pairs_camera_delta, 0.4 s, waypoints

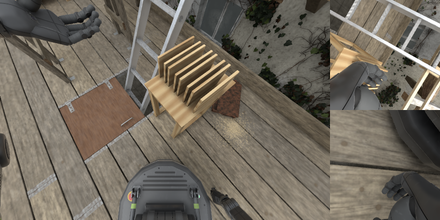R 399 604 777, 64 20 74, -76 33 56, 50, tips 15 15 124, 21 79 125, 4 79 126, -12 80 122, -28 82 109. L -186 -243 236, 86 -51 -4, 1 10 -100, 67, tips 15 -6 124, 21 -88 125, 4 -88 125, -12 -89 122, -27 -87 110. Base. Head 0 40. Camera 1008, 0 -36 -93

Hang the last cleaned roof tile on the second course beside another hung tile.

R: position x=+0 y=+0 z=+0 rotation rx=+0.0 ry=+0.0 rz=+0.0 grip=+1 thumb thumb_x=+0 thumb_y=+0 thumb_z=+0 index index_x=+0 index_y=+0 index_z=+0 middle middle_x=+0 middle_y=+0 middle_z=+0 ring ring_x=+0 ring_y=-1 ring_z=+0 little little_x=+0 little_y=+1 little_z=+0 | L: position x=+0 y=+0 z=+0 grip=+1 thumb thumb_x=+0 thumb_y=+0 thumb_z=+0 index index_x=+0 index_y=-1 index_z=+0 middle middle_x=+0 middle_y=+0 middle_z=+0 ring ring_x=+0 ring_y=+0 ring_z=+0 little little_x=+0 little_y=-4 little_z=-1 | base forward=+0 left=+5 turn_left=+5.3 | head pan=+0.0 tilt=+0.1
